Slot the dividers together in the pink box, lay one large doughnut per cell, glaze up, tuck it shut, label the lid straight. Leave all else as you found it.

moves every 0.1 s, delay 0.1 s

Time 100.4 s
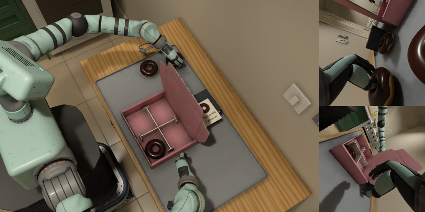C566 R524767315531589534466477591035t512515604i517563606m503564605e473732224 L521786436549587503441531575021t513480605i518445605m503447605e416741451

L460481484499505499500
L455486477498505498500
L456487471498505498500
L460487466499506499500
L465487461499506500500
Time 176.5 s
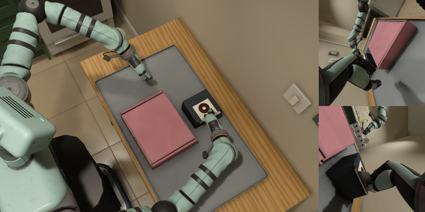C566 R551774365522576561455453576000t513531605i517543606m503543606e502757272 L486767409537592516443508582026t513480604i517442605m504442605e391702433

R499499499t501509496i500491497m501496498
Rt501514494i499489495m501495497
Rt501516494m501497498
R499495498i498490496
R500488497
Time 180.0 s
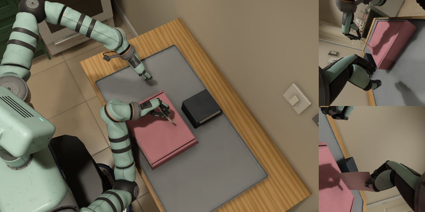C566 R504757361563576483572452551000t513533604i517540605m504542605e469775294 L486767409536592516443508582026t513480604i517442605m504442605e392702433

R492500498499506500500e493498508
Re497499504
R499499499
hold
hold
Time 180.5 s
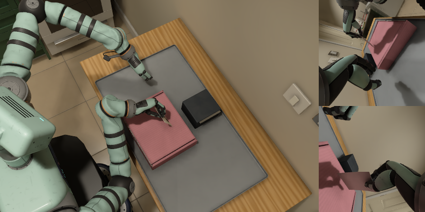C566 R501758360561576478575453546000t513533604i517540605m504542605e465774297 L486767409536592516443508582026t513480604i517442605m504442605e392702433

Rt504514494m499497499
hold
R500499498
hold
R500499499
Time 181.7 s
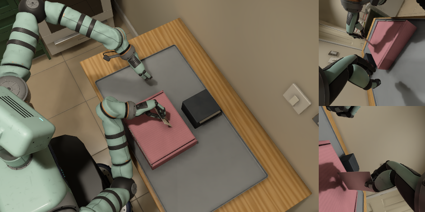C566 R501761360562575478575450544000t513533604i517540605m503542605e467774295 L486767409537592516443508582019t513476604i517444605m504444605e392702433

R491513492502501497500e505504490 Lt500502500i500499500m500500501
R489511492502500497500m501498499e504504490
R489511492502500497500e503504491 L502500493500499500500t500502501m500499500
R490513492502500497500e501505491 L506501485500499501500i500500501
R492514493502500498500e498506491 L512501475500499502500e523490494
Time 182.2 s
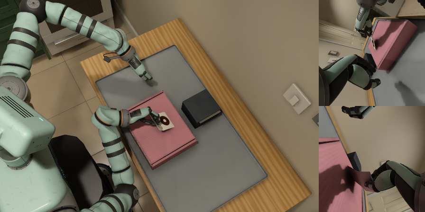C566 R496769357567572481572444542000t514532604i517540605m504542605e470777289 L487768407536592516443508581020t513477604i517444605m504444605e392701433

R493514495501500499500t502515495e497505493 L517502466500498502500e534484490
R497514497 L522502460500497503500e543479483
R501513499 L525502457500497504500e551475475
R501508499 L524503455501497504500e552473468
L522503454501497504500e546483468
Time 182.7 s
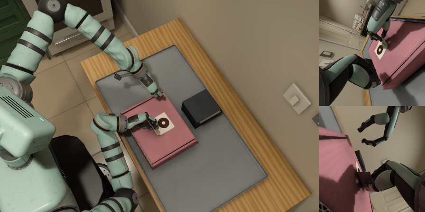C566 R495777356568571481571443541000t514533604i517540605m504542605e469780286 L498770388530594518439505579020t513477605i517445606m504444605e413691425

R499498499501500500500 L517504455500497503500e535502478
L512506459500497502500
L507505471500497501500
L502506483500498501500
L500503492
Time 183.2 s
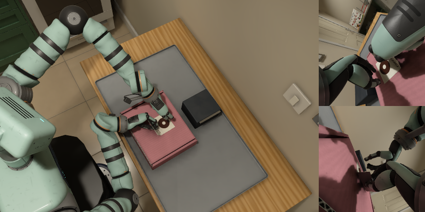C566 R495777356568571482571442541000t513533604i517540605m504542605e469780285 L505774368524595520435501576020t513477605i517445606m504444605e431691413

hold
L499499499
hold
hold
hold
hold
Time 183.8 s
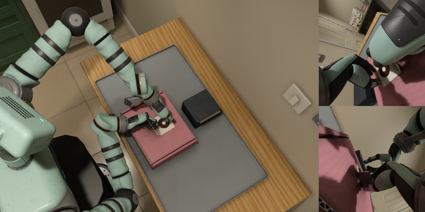C566 R495777356568571482571442541000t513533604i517540605m504542605e469780285 L506774366524595520434501576020t513477605i517445606m504444605e432692413

R499498500 L498500500
hold
L499499499
hold
hold
L499504499
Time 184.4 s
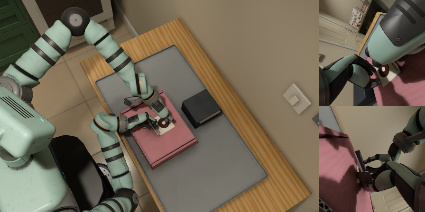C566 R495777356568571482571442541000t513533604i517540605m504542605e469779286 L505775367524595520434501575020t513477605i517445606m504444605e432693413

L499510499
L499509499
L499506499
L499505499
L499504499
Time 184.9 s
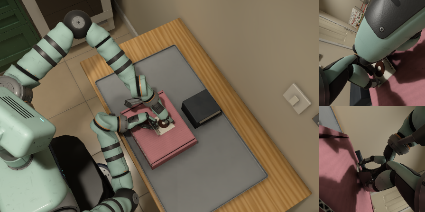C566 R495777356568571482571442541000t513533604i517540605m504542605e469779286 L505779367524595520434501575019t513477605i517445606m504444605e432697414

L499503499
Li501499500
Li501498500
hold
Rt502511496i500494498
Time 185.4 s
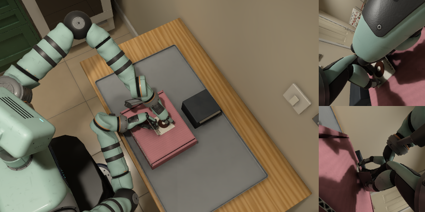C566 R494777356568571482571442541000t514533604i517540605m504542605e469779286 L506779367524595519434501575019t513477605i517446605m504444605e432698414

Rt501504499i500498499m500499500 Li501498501
Rt500499500i500501500m500501500
Rt500499500m500502500 Li501497501
Rt500498500i500503501m500503500
Rt500498500i500505502m500503500
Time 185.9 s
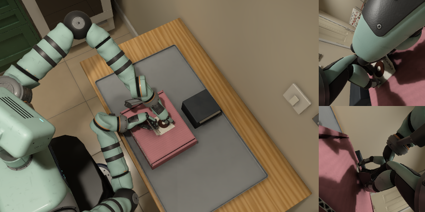C566 R494777356568571482571442541000t513530605i518540605m504544605e469779286 L506779367524595519434501575019t513477605i517445605m504444605e432698414

Rt500495500i500509501m500507500
Rt500489499i500516500m500511500 Li502497501
Rt500487499i500512499m500511500
Rt500488499i500510500 L498503499i502496501
Rt499491499i500504500
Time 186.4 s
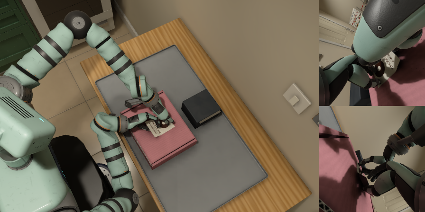C566 R495777356568571482571442541022t514520604i518555605m504556605e469779286 L506779367524595519434501575019t513477605i518445605m504444605e432698414

Rt499493499
Rt498494500 Li501496502
Li500495502
hold
Rt500499501
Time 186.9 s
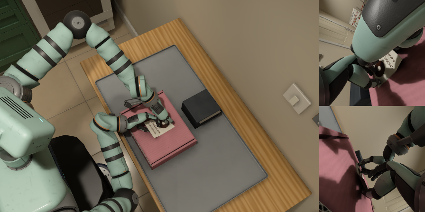C566 R494777356568571482571442541031t512514603i518557605m504558605e469779286 L505779367525595519434502575019t513477605i518445606m504444605e432698414

R502498500
R503497500t500501501
R502497500t501502501 Li501495501
R497496497t501505500
R491495494t501506500 L500503500501500501500
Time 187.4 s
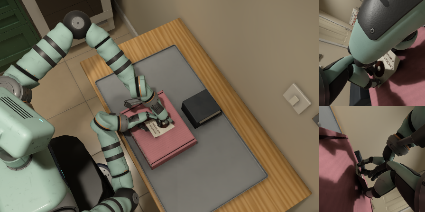C566 R495776356568571482571442541030t512515605i518557605m504558605e469779286 L505779366524595519434502575019t513477605i518445605m504444605e432698414

R488495492 Li501494501
R488495491500499500500t500503500
R494494490499496500500
R501494490498491501500
R508493488497487502500
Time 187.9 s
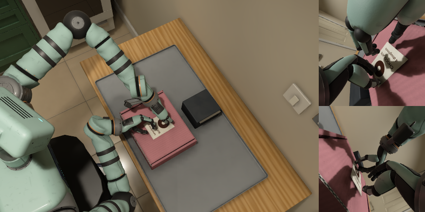C566 R490774352569571485569443545025t513520605i518557605m504558605e467781283 L505779367524595519434501576020t513477605i518444605m504444605e433697414

R513491486497484502500e537489474
R516490485497483502500
R517491484497482502500 Li500494501
R518491484498482502500 L499498499
R518491484498482502500 L498492499
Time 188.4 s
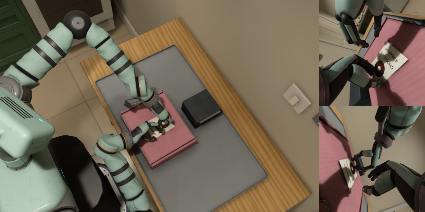C566 R498770345568573503552448568024t513520605i518557605m504558605e486775268 L505779367524595519434501576020t513477605i518444605m504444605e433697414

R517491483498482501500e540457457 L494488496i500499500
R517491482498483501500e536450454 L488489492i500504499
R518493482497483501500 L483494490i500505499
R518494482497482501500 L482500490
R519497480497482501500 L488505494
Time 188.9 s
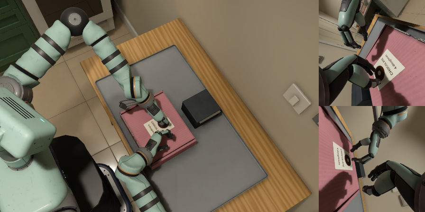C566 R508766336562575522527453584024t513520605i518557605m504558605e506751242 L500776363524595520434500575020t513477605i518443605m504444605e430695416

R519499479496482500500 L495509498
R518503478493484499500 L498510499
R516506478490485498500 L499509500
R514504480489486498500
R513500482489486499500
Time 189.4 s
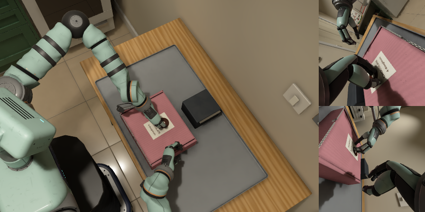C566 R518767324555578530498465594024t513520605i518557605m504558605e506726219 L498780362524595520434501576019t513477605i518445605m504444605e430700417

R513498483489486500500 L499498501
R513496485491487500500 L498492501
R509495489495490500500 L493488498
R505495492497493501500 L487489493
R501496495 L483493490
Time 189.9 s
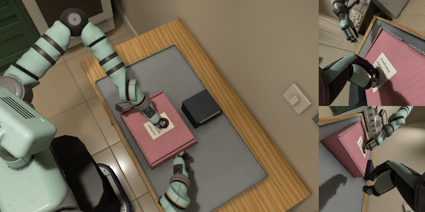C566 R524767316549582530476479595024t513520605i518557605m504558605e503707214 L497777362524595520434500575020t513477605i518444605m504444605e429698417

L483499490
L489505494
L495509498
L498510500
L499509500
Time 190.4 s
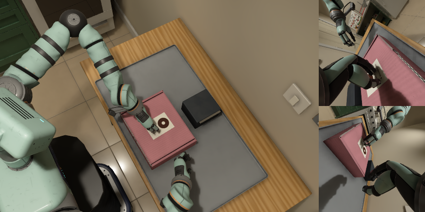C566 R525766315548582530474480595024t513520605i518557605m504558605e502704214 L491779358524595520434500575020t513477605i518444605m504444605e427701419

hold
L498503501
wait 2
Li501498501
R499499501
hold
R499499501
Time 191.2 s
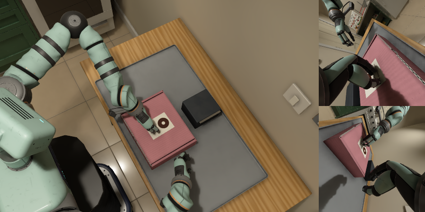C566 R525766315548582530474480595024t513520605i518557605m504558605e502704214 L491780358524595520434501575019t513477605i517445605m504444605e427703419

Li501497502
R499498501
hold
L499503501t500502500i501494501m500498500
L499497501t500508500i502487500m500492500e503492496
L499488501t500513500i502479500m500487501e501484496
L499478500t500513500i501482499m500488500
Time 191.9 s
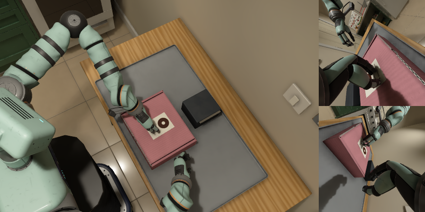C566 R525766316548582530474480595024t513520605i518557605m504558605e503704214 L491779358524595520434501575025t513479605i518441606m504442605e428702419

L497474503i499494499
L490480517500501499500i499502500
L484488534500503498500
L480493544500503497500
L478495547500503497500
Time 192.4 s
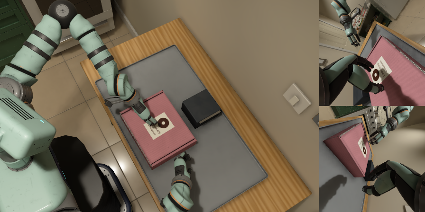C566 R525766315548582530474480595024t513520605i518557605m504558605e502704214 L488770366526595520436501577050t513492605i518429606m504430605e418692422

L477497547500503498500
L479497544501503498500e477467494
L483497537501503498500e497455480
L487496532501501498500e502464481
L488496527501501499500e493486494
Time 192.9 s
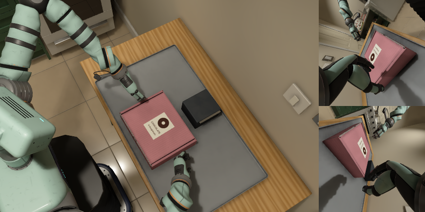C566 R525766316548582530474480595024t513520605i518557605m504558605e502704214 L477768390532593517441505581050t513492605i518429606m504430605e402678423

L489499522e487501504
L491499516e489504505
L495499508
L498499502501501500500
hold
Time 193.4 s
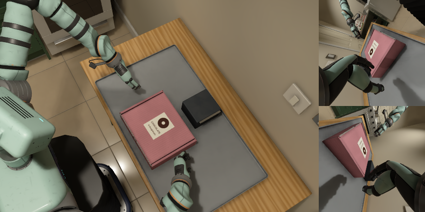C566 R525766316548582530474480595024t513520605i518557605m504558605e503704214 L473767401534593517442506581050t513492605i518429606m504430605e396675423

L500498499500500500500
hold
hold
hold
L499499499
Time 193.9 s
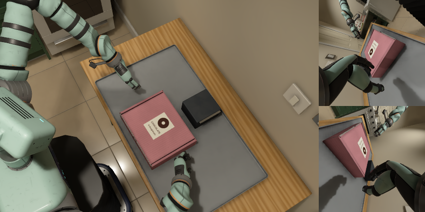C566 R525766316548582530474480595024t513520605i518557605m504558605e503704214 L473767401534593517442506581050t513492605i518429606m504430605e396675423

hold
hold
hold
hold
hold
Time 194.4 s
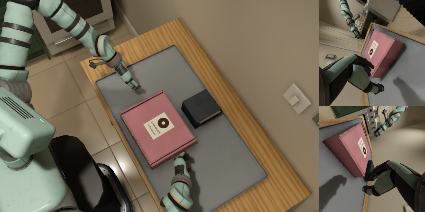C566 R525766316548582530474480595024t513520605i518557605m504558605e503704214 L473767401534593517442506582050t513492605i518429606m504430605e396675423

hold
hold
hold
hold
hold
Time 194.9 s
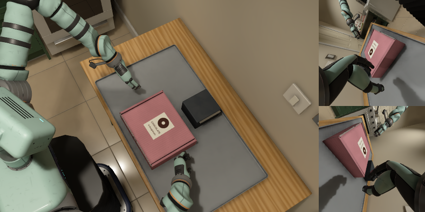C566 R525766316548582530474480595024t513520605i518557605m504558605e503704214 L473767401534593517442506582050t513492605i518429606m504430605e396675423

done
